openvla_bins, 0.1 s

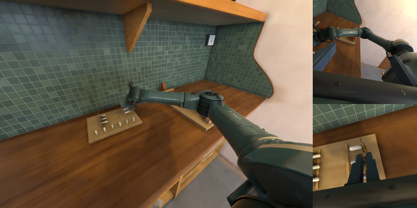R -171 6 643, -39 22 89, 85 -29 44, 7. L -287 -24 131, 88 -13 46, 47 30 -83, 110. Base. Head -26 32. Camera 430, 0 -85 -53

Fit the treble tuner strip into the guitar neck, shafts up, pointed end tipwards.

146 122 127 128 128 128 1 128 128 128 128 128 128 255 128 128 128 128 128
